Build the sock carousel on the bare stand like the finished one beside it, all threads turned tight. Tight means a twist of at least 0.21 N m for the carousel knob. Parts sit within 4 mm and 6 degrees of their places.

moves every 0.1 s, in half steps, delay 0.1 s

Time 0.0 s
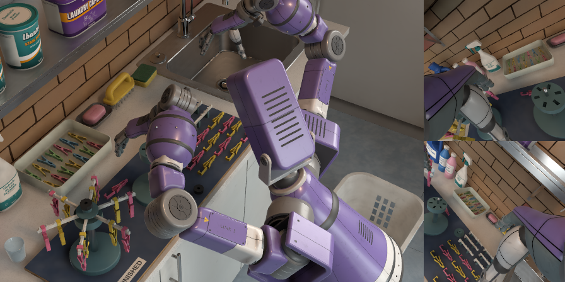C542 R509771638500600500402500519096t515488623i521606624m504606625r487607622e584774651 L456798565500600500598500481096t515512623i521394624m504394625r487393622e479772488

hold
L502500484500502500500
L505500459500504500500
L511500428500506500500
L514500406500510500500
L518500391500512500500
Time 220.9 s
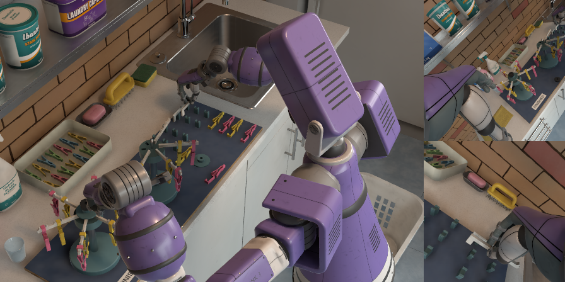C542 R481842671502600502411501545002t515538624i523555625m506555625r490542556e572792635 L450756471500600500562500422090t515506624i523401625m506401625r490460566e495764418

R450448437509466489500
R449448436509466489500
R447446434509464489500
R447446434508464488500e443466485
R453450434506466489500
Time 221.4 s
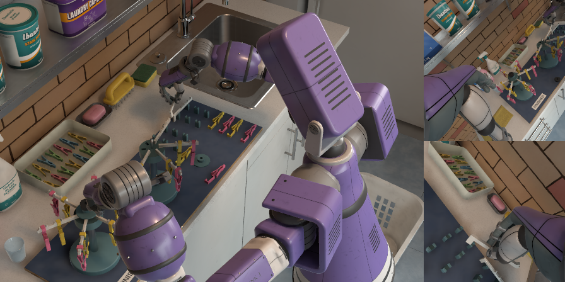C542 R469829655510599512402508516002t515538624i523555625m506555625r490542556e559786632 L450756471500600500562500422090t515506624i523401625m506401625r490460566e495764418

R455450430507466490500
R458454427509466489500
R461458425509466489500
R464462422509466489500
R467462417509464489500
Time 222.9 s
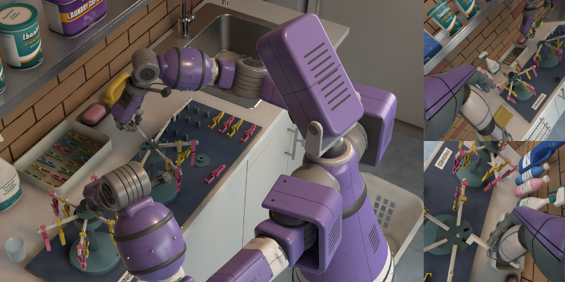C542 R447809601513590541425536445002t515538624i523555625m506555625r490543556e527772609 L450756471500600500562500422090t515506624i523401625m506401625r490460566e495764418

hold
hold
R500502500
R501506501497498500500
R501510501494498500500
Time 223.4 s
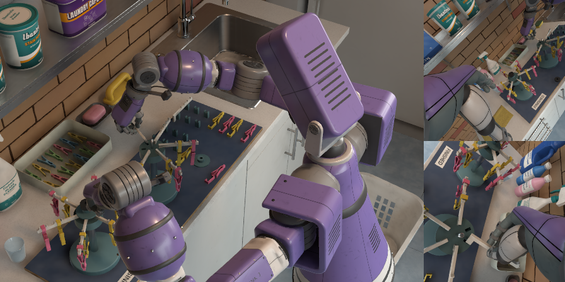C542 R447810601512590541425536445002t515538624i523555625m506555625r490543556e528773609 L450756471500600500562500422090t515506624i523401625m506401625r490460566e495764418

R500512500
R499510499
R499506496
R500504494499500501500
R502502496493498501500
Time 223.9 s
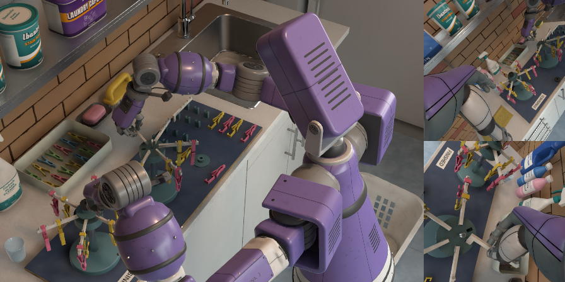C542 R447812600512591539425534443002t514538624i523555625m506555625r490543556e528774609 L450756471500600500562500422090t515506624i523401625m506401625r490460566e495764418

R503502503487498504500
R504504507480498505500
R504504510474498507500
R505504512471496510500
R505506512471496510500
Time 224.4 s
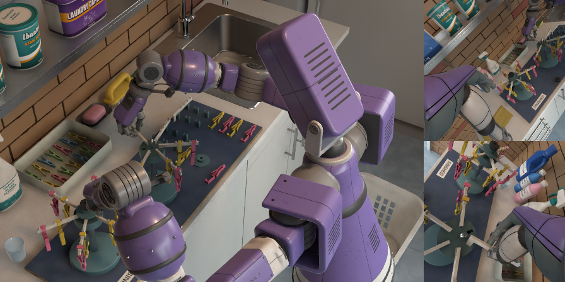C542 R447813601507597524425521437002t514538624i523555625m506555625r490543556e531778613 L450756471500600500562500422090t515506624i523401625m506401625r490460566e495764418

R504506513470496509500
R502506511471498507500
R502506511473498509500
R504508510474498507500
R502510509483498505500
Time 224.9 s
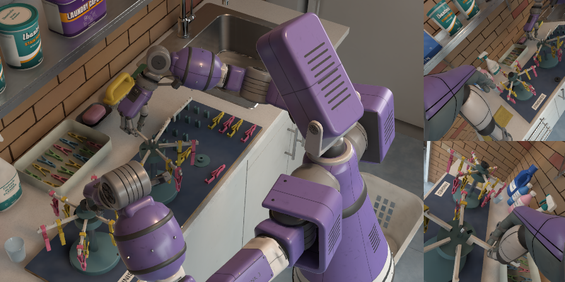C542 R447814603498600499426498433002t514538624i523555625m506555625r490543556e535784616 L450756471500600500562500422090t515506624i523401625m506401625r490460566e495764418

R501512504
R499514501
R500518500
R500514500
hold
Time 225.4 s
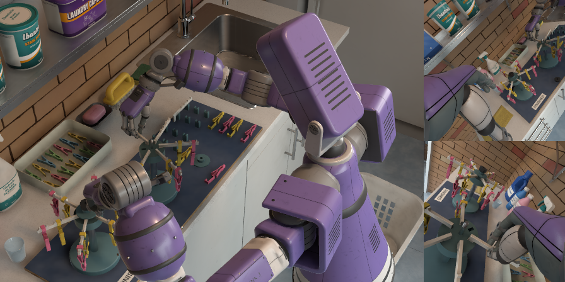C542 R448818604497600494427493432002t514538624i523555625m506555625r490543556e536786616 L450756471500600500562500422090t515506624i523401625m506401625r490460566e495764418

hold
R500500500t502510497
Rt501508498i500496499m500496498
Rt500503499i500499499m500498499
Rt499500500i500501500m500501500
Rt500499500m500501500
Rt500498500i500502500m500502500
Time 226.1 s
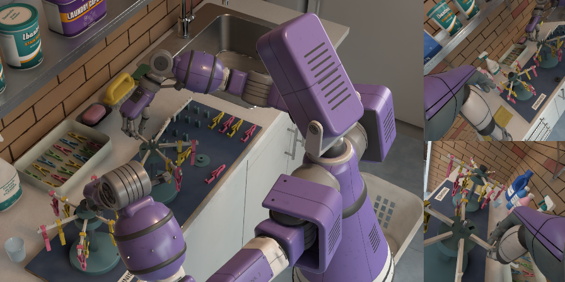C542 R448818604497600494427494432004t514537624i523556625m506556625r490543556e536786616 L450756471500600500562500422090t515506624i523401625m506401625r490460566e495764418

Rt500498500i500503500m500502500
Rt500494500i500506500m500506500r500499501
Rt501494500i500506500m500507500r500499505
Ri500505500r500499505
Rr500499505
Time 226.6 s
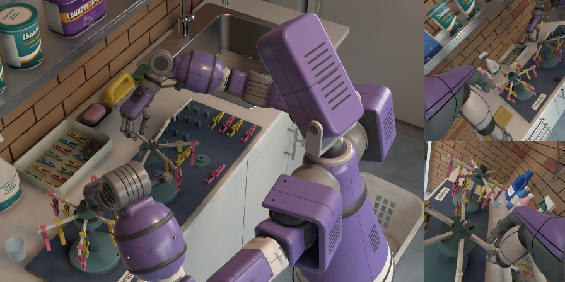C542 R448818604497600494427494432018t515530624i523563625m506563625r490542560e536786616 L450756471500600500562500422090t515506624i523401625m506401625r490460566e495764418

Rr500499505
Rr500499505
R500496500
R501482501
R502466509500502500500
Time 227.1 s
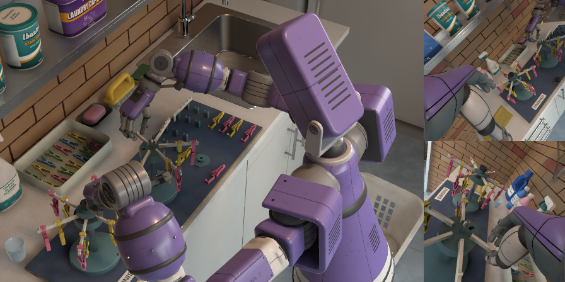C542 R448817604497600494427494432019t515530624i523564625m506564625r490541566e536785616 L450756471500600500562500422090t515506624i523401625m506401625r490460566e495764418

R507470529500512500500
R515488549500524497500e528494531
R519504564500532497500e540502537
R520514569500536500500e541510533
R520520572501538499500
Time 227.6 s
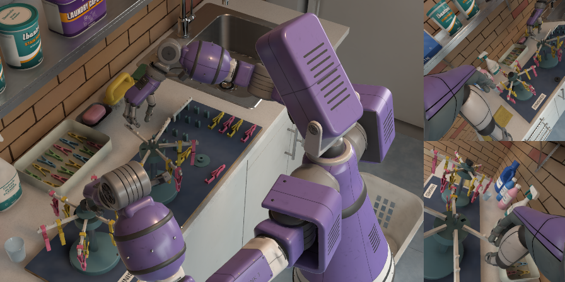C542 R451814617497600495414495450020t515530624i523564625m506564625r490541566e543784623 L450756471500600500562500422090t515506624i523401625m506401625r490460566e495765418

R520522569501536499500
R521526565500536497500
R523524558501536499500
R528528548501536499500
R532532541501536499500
